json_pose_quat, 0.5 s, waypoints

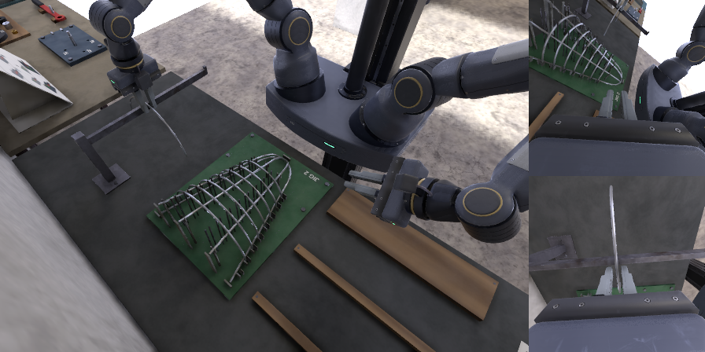R 475 -350 170, 0 1 -100, -100 0 0, 15. L 358 209 211, -7 -85 -51, -87 -20 45, 13. Base. Camera 720 299 684, -43 -40 -81, -66 75 -1
{"right": {"position": [0.475, -0.350, 0.170], "rotation": [0.003, -0.707, 0.707, 0.002], "gripper": 0.015}, "left": {"position": [0.358, 0.209, 0.211], "rotation": [0.439, 0.742, -0.455, 0.223], "gripper": 0.013}, "base": [0.000, 0.000, 0.000]}

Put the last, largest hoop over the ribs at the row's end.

{"right": {"position": [0.475, -0.350, 0.171], "rotation": [0.004, -0.707, 0.707, 0.001], "gripper": 0.000}, "left": {"position": [0.357, 0.209, 0.211]}}
